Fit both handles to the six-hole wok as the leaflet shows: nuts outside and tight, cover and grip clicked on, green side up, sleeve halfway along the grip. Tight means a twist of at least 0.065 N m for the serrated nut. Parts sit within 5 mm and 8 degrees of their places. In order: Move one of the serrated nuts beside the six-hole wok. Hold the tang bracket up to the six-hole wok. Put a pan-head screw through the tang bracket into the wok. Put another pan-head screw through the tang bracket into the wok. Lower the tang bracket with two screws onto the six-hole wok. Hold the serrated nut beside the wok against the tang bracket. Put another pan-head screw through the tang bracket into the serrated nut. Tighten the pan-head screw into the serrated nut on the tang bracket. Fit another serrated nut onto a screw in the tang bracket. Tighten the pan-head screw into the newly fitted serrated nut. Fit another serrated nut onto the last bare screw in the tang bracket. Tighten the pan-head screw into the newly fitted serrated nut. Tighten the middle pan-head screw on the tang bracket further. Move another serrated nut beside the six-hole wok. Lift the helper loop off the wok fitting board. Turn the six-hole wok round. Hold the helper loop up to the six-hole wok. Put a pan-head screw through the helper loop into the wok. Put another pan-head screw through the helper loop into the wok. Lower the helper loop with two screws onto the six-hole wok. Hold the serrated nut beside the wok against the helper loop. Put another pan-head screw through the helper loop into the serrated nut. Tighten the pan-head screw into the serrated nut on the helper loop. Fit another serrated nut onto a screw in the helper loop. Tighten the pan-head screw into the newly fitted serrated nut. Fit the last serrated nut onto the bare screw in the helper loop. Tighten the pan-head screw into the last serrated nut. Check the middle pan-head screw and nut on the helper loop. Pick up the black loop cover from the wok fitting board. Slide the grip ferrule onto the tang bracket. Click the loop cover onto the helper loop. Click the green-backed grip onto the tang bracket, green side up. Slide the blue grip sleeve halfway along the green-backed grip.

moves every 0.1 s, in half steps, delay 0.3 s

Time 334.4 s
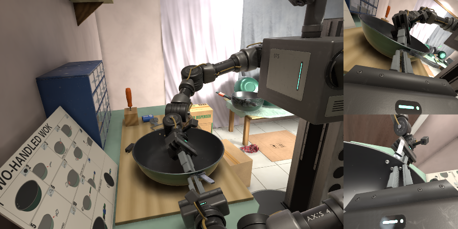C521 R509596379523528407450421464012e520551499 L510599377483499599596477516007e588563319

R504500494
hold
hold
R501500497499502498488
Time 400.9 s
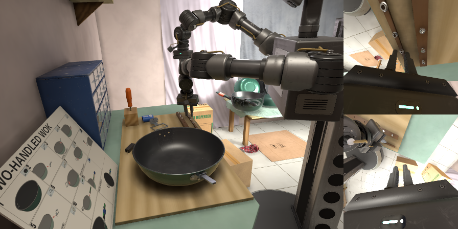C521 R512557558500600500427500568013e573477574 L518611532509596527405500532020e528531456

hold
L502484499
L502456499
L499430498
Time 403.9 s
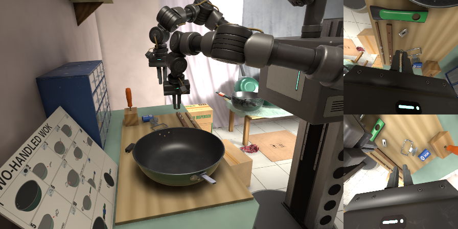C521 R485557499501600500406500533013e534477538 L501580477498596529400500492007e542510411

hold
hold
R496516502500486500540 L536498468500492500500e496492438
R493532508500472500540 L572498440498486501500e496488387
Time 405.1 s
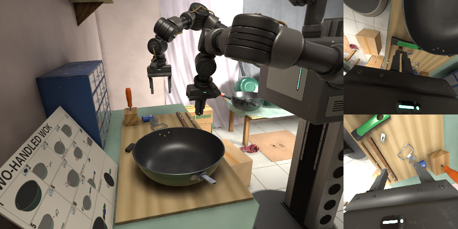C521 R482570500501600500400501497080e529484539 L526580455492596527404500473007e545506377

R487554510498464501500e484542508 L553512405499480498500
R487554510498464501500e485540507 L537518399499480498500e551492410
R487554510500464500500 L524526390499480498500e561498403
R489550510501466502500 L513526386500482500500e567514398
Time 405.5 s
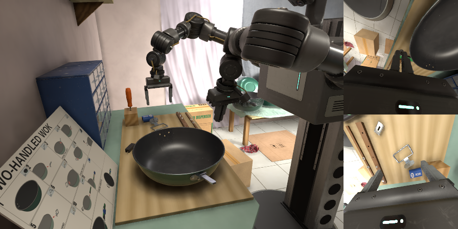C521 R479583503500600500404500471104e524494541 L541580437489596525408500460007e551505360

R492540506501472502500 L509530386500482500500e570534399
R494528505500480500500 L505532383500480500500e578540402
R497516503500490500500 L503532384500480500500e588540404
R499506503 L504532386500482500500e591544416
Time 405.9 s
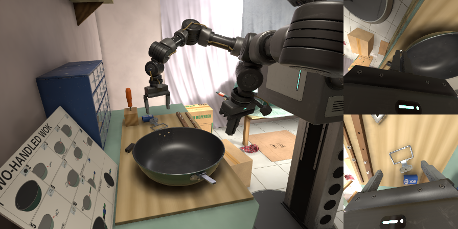C521 R476594505500600500415500448104e522501542 L547585416486596523415500448007e562506340

L504538399501484502500e584540435
L503548417501484502500e570544450
L502568448
L500582476
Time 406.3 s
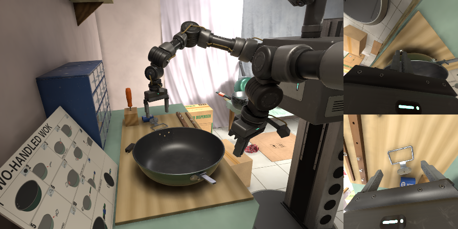C521 R476598506500600500420500440104e521503541 L547591392483596522422501437007e579515321

L499576494
L500556500
L501532502
L501516502
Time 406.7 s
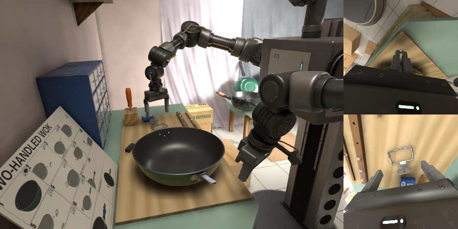C521 R476598506500600500420500440104e521503541 L548604380481596521427501432007e588525313

L500506500
L500504500
hold
hold
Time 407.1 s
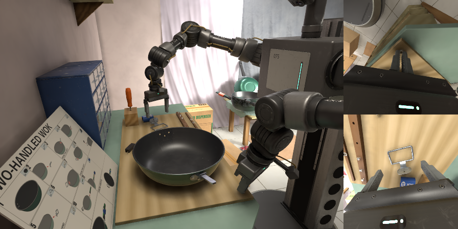C521 R476598506500600500420500441104e521503541 L548613380481596521427500432007e588531313

hold
R498536496
R497572493500498500500 L500500500500500500510
R497580495
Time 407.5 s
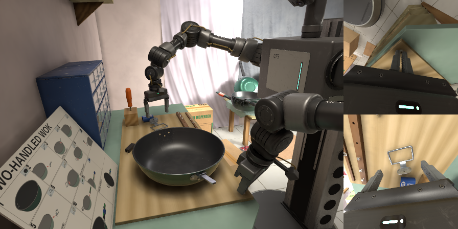C521 R475598506500600500420500441104e521503541 L547613380481596521427500432007e588531313

R497556497 L498500501
R500534500
R502522499
hold
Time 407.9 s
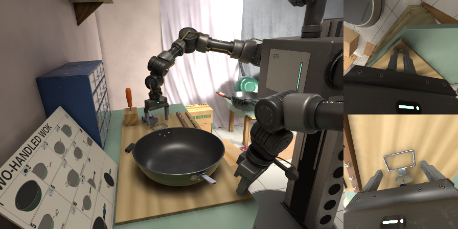C521 R475610505500600500420500440104e518510540 L547613380481596521427500432017e588531313

R500504500
hold
hold
hold
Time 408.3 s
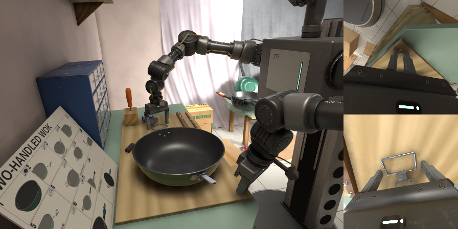C521 R475614505500600500420500440104e518514539 L547613380481596521427500432017e588531313

R500500500500500500460
R500500500500500500460
R500500500500500500460
R500500500500500500460
R500500500500500500490
R500500500500500500490
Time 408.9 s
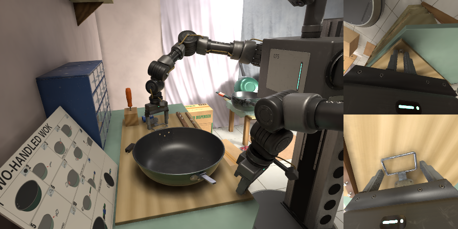C521 R475614505500600500420500440091e518514539 L547613380481596521427500432017e588531313

R500488500500500500490 L500482500498502501500
R500468500 L498450501498508501500
R500444500 L496432502496518502509
R502426499 L493440499495530503500
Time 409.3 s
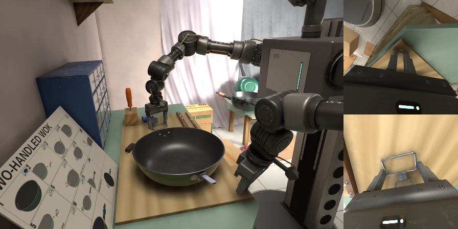C521 R475614505500600500420500440085e518514539 L547613380481596521427500432017e588531313

R502416499 L491454500493536503500
R499408498 L489460501495538503500
R499400498 L487460501495540503500
R501392497 L487460501495540504500
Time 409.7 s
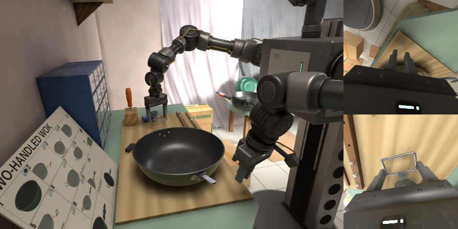C521 R475603505499600500420500440085e519508540 L546601380482596521417497444026e588524313

R502396495 L489462501494540505500
R502412490 L490462498495540504500
R503436488 L488462499495540504500e498458510
R501450488 L487460500495538504500e500452509
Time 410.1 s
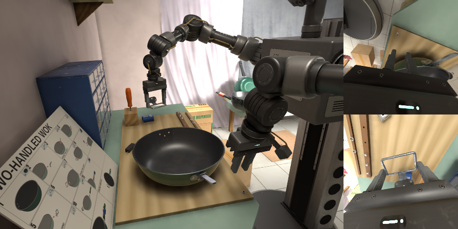C521 R475585505500600500420500440085e523496540 L544594380485596522406494466026e587520315

R502466490 L485460500496538506500e497462512
R501484497 L483466501497538503500e493476510
L479470498497540503500e490480511
L475474498498540505500e490470516
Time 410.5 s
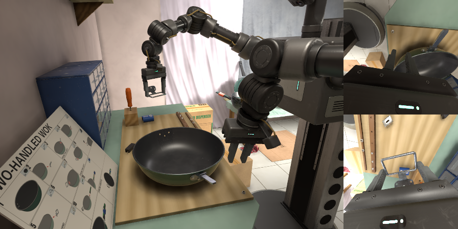C521 R475569502500600500420500440085e527487537 L542585380488597522401489497026e586512316

R500500500 L473478499498540505500e489466518
L471482500498540505500e486472517
L469486499498540505500
L465490496498538505500
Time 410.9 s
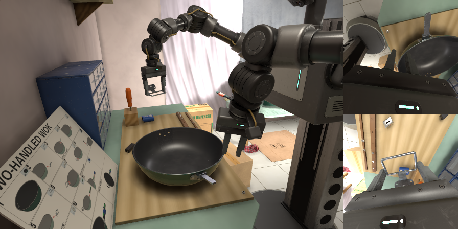C521 R475568502500600500420500440085e527486536 L537579380492597524404486524026e585507319

L463496495498538505500
L459500497499538507500
L456502496499540507500
L454504497501540506500
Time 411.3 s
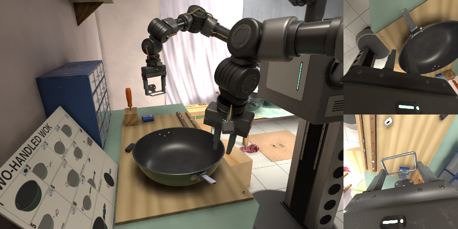C521 R475568502500600500420500440085e527486536 L530577380495597524415483550026e581503323

L452504496501538506500
L452504496501538506500
L452504496499540507500
L452504496499540507500
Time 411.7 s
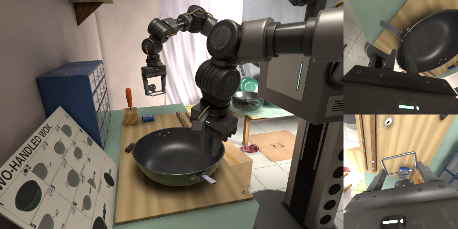C521 R475568502500600500420500440085e527486536 L521577379498597525433480572026e575502328

L452504496501538506500
L450504497501538506500
L450504497501540506500
L450504497502540508500
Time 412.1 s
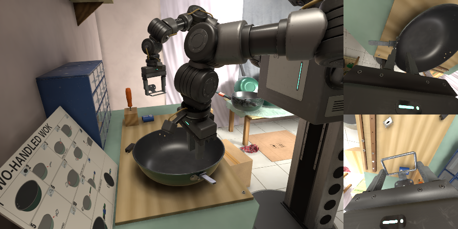C521 R475568502500600500420500440085e527486536 L511578378501597526456478587026e568501335

L452504496503538507500
L454504495503538507500
L454506495503540507500
L454512497503540507500
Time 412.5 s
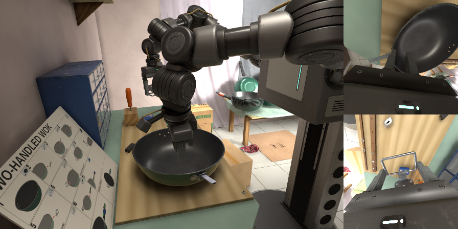C521 R475568502500600500420500440085e527486536 L501579378504596526483475595026e560500345

L458520500503540507500
L463528502503538507500
L471530500503534505500
L478526501503526505500
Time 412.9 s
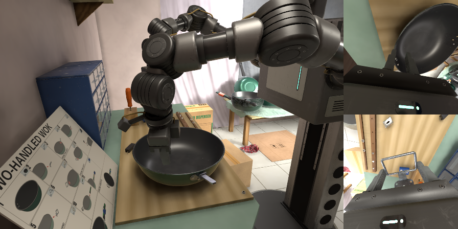C521 R475568502500600500420500440085e527486536 L492581377508596527511472595026e552502358

L487516500502516504500
L494506501
hold
hold
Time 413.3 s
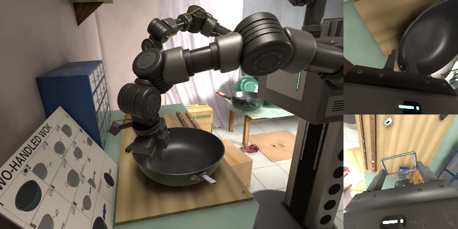C521 R475568502500600500420500440085e527486536 L487586377510596527531471590026e546508369

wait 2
L502516504
L504532509
L505540511
L505538511
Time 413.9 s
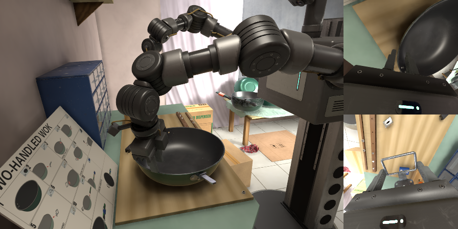C521 R475568502500600500420500440085e527486536 L486587377511596528534471589026e546509370

L504532509
L503522507
hold
hold
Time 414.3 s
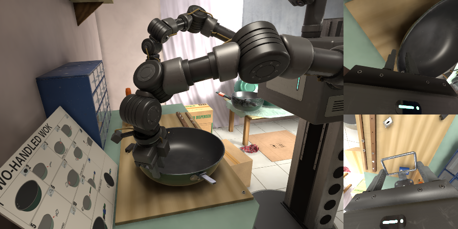C521 R475568502500600500420500440085e527486536 L487594379511596527534471589026e545512368

L500500500
L500500500500500500474
hold
hold
hold
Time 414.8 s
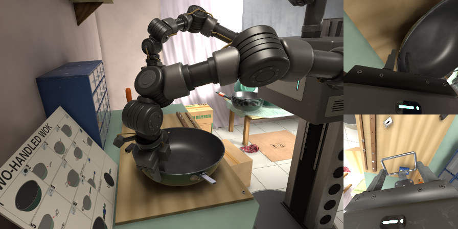C521 R475568502500600500420500440085e527486536 L487597380511596528534471589026e545514368

hold
hold
hold
hold
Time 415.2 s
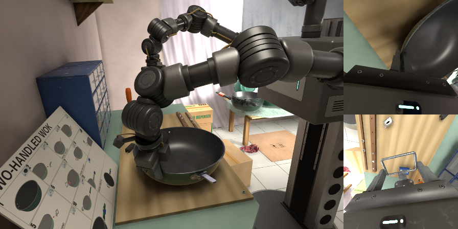C521 R475568502500600500420500440085e527486536 L487597380511595528534470589006e545514368

L510500498498492501500
L522500494498484501500
L537500489500472500500
L545500488500464500500
L550500490500462500500
L551500496500462500500
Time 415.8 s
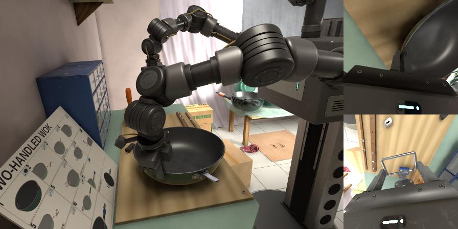C521 R475568502500600500420500440085e527486536 L488597380510596528531470590007e547513363

L551498501500464500500
L551498505499464498500
L552498507501462497500
L551500510501460497500
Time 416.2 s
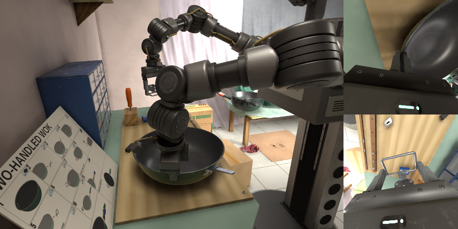C521 R475568502500600500420500440085e527486536 L498597378500596529504471596007e557512344

L549500510499458498500
L547500516499458498500
L544500519499458498500
L543500522497460499500e519496484
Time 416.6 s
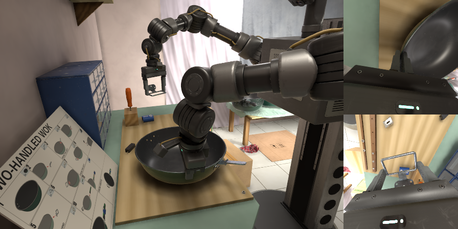C521 R475568502500600500420500440085e527486536 L509597379493595529479470593007e567515331

L542500525499460498500
L544498528499460498500
L540500530498460496500
L537500533498460496500
